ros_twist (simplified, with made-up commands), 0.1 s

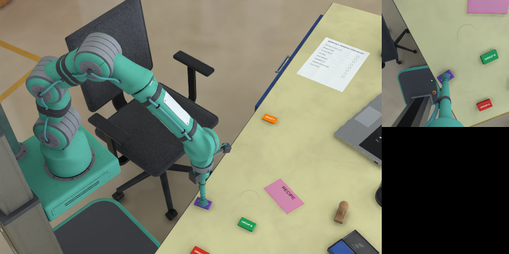R 306 -392 801, 0 0 -100, 0 -100 0, 40. Camera -317 -1078 2207, 44 51 -74, 73 -68 -3

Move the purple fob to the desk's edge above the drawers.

twist: {linear: {x: 0.000, y: 0.000, z: 0.000}, angular: {x: 0.00, y: 0.00, z: 0.00}}
gripper: {position: 0.040}
